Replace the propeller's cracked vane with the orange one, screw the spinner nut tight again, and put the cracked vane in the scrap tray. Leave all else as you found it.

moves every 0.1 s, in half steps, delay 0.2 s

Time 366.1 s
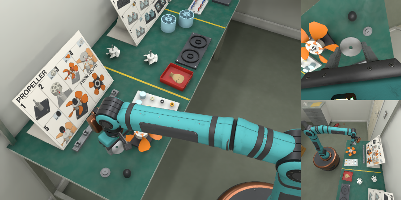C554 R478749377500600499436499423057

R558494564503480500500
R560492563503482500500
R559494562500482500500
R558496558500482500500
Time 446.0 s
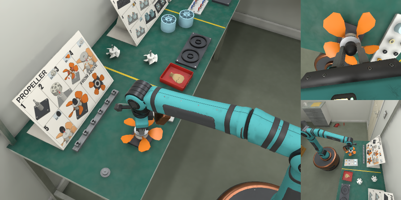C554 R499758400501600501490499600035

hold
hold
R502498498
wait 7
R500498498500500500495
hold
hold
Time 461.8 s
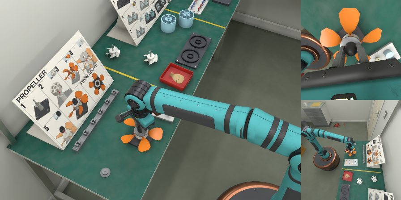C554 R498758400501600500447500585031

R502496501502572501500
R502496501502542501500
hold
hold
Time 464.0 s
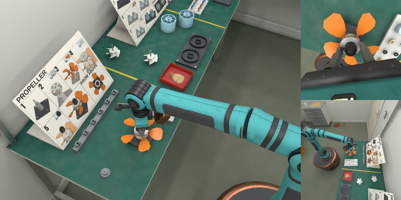C554 R498758400501600500490500599048

R502498498500436500500
R502496498500422500500
R502496499500416500500
R503496499498414499500
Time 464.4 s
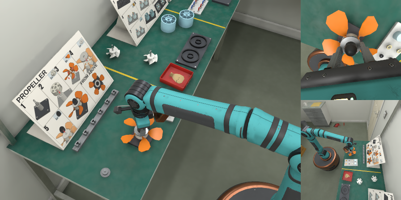C554 R498758400501600500465500594048

R503498499498414499500
R503498499498414499500
R501498498500414500500
R501498499500414500500
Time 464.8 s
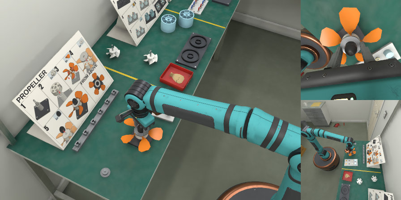C554 R499758400502600500431501572048

R502498499500414500500
R503498501500414500500
R503498501500414500500
R502496499500414500500
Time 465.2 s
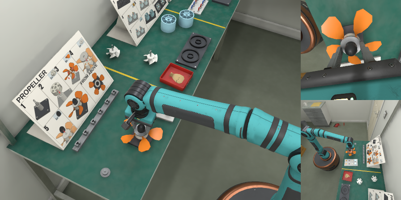C554 R499758400502600500404502528048

R502496500500414500500
R500498500500414500500
R500498500498414500500
R500498500498414500500
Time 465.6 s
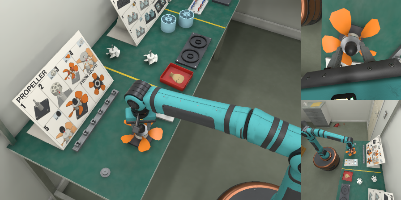C554 R499758400502600501401502488048

R503498499498414499500
R503498499500414500500
R503498499500414500500
R501498498500414500500
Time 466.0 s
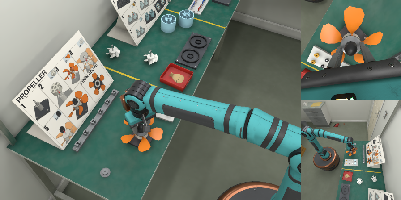C554 R498758400502600501417502444048

R501498499500414500500
R502498499499414498500
R502496499499414498500
R502498499499414498500
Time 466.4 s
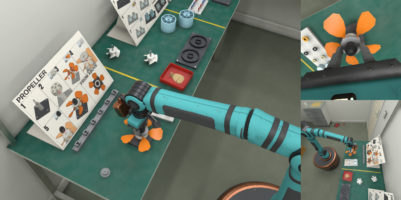C554 R498758400501600502451502413048

R502498499498414501500
R502498500498428500500
R502498500500452500500
hold
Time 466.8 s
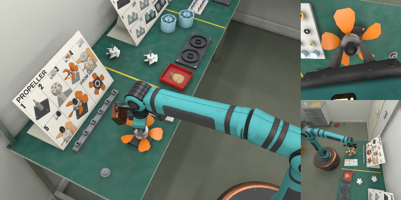C554 R498758400501600502495502400048

hold
hold
hold
hold
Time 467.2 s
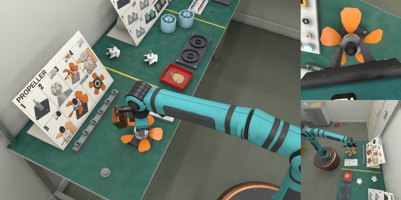C554 R498758400501600502510502401048

hold
R502496500500500500495
hold
R502496500500500500495
hold
R500498498500500500495
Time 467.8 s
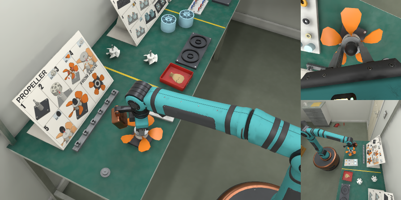C554 R499758400501600502510502401038

hold
R500498498500500500495
hold
R502498500
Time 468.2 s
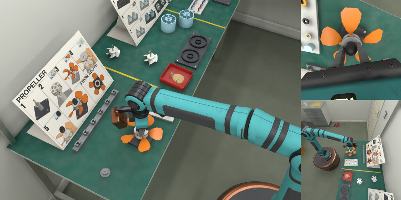C554 R498758400501600502510502401031

hold
R502498500500500502495
hold
hold
hold
hold
R502498498
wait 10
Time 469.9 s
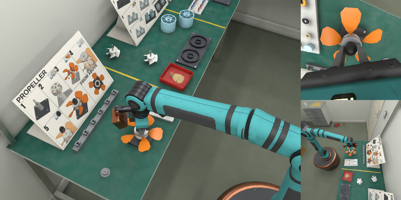C554 R498758400501600502510502401031

R502498500500518500500
R502498500500550500500
R502498500500582500500
R502498500500602500500
R502498500500608500500
R502498500500610502500
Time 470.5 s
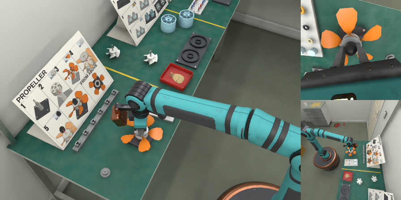C554 R498758400501600502491502400031

R502498499503610501500
R502498499503612501500
R502498499503612500500
R501498499501612501500
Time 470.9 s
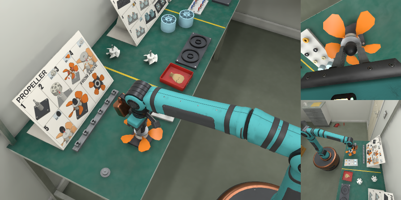C554 R498758400502600501438502422031

R501498498502610501500
R501498498502610501500
R500498500502610501500
R502498500502612500500
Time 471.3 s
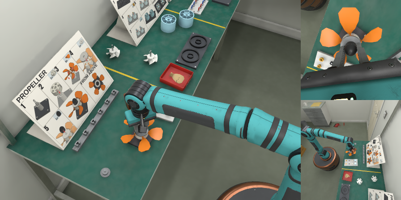C554 R498758400502600501404502471031

R502498500502612500500
R502498500500470500500
R501498498499436498505
hold
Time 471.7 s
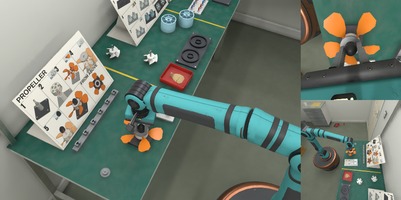C554 R499758400501600500406501535032

hold
hold
R502498498500512500516
hold
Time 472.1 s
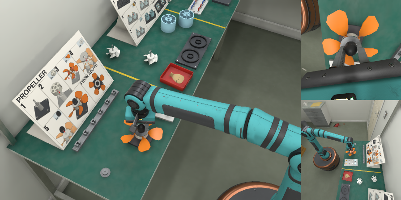C554 R498758400502600501400502504031

hold
hold
hold
hold
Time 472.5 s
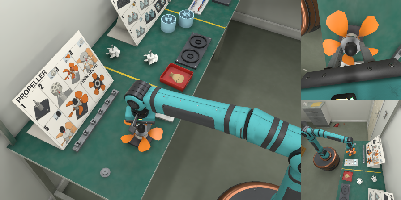C554 R498758400502600501400502509047

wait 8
R502498500500486500500
R502498500500460500500
R502498500500436500500
R502496500500422500500
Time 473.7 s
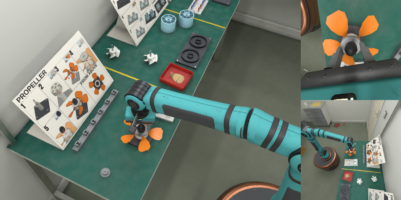C554 R499758400502600501400502507047

R500496500500416500500
R500496500498414500500
R500498500498414499500
R503498499498414499500
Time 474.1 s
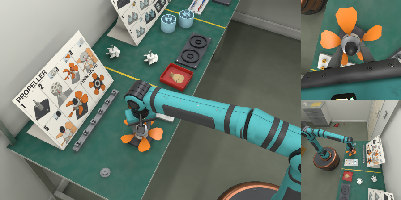C554 R498758400502600501408502461047

R503498499500414500500
R504498498500428500500
R501498499500452500500
R502498499
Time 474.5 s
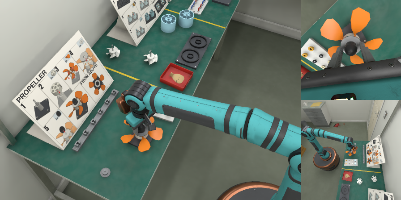C554 R498758400502600501431502428047

hold
hold
hold
hold
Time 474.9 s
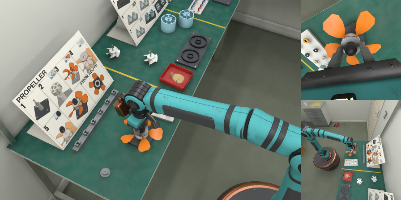C554 R499758400502600501443502418047

hold
R503498500500500500495
hold
R503498500500500500495
hold
R502498499500500500495
hold
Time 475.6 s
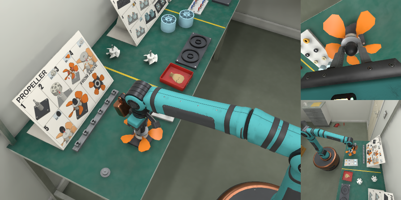C554 R499758400502600501443502418037

R502496499500500500495
hold
hold
hold
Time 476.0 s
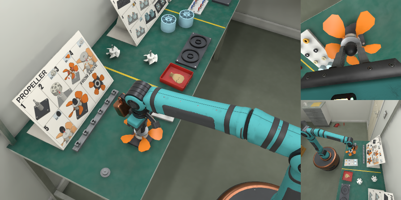C554 R499758400502600501443502418031

R502496499500500500495
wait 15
R503496500500506500500
R503496500500514500500
R503496500501522502500
R502496499503528500500
R500496500503532500500
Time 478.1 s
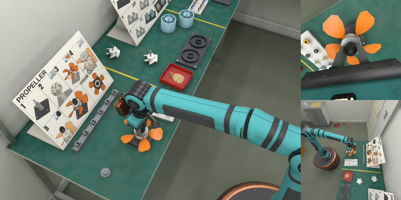C554 R499758400502600501440501420031

R500496500503534500500
R501498499500492500500
hold
hold
